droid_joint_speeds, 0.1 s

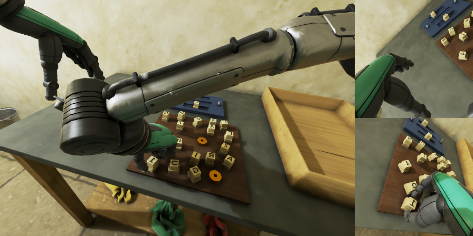R joints 146 14 -109 115 90 -94 134, 480 -10 40, -1 0 -100, 77 -64 -1, 20, tips 15 23 124, 15 71 126, 6 43 74, -10 40 66, -21 39 60. L joints 152 52 -104 103 103 -68 24, 581 140 196, 0 0 -100, -88 48 0, 96, tips 15 12 123, 21 -106 124, 4 -106 125, -13 -107 122, -28 -104 102. Torso joints 77. Base. Head -10 14. Camera 261 -17 326, 79 -18 -59, -17 -98 7

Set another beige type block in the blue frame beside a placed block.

[0.00, 0.00, 0.00, 0.00, 0.00, 0.00, 0.00, 0.84, -0.001, 0.057, 0.000, 0.001, -0.056, 0.001, 0.000, 0.000, 0.000, 0.000, 0.000, 0.000, 0.000, 0.000, 0.000, 0.00, 0.00, 0.00, 0.00, 0.00, 0.00, 0.00, 0.00, 0.000, 0.000, 0.000, 0.000, 0.000, 0.000, 0.000, 0.000, 0.000, 0.000, 0.000, 0.000, 0.000, 0.000, 0.000, 0.000, 0.000, 0.000, 0.00, 0.00, 0.00]
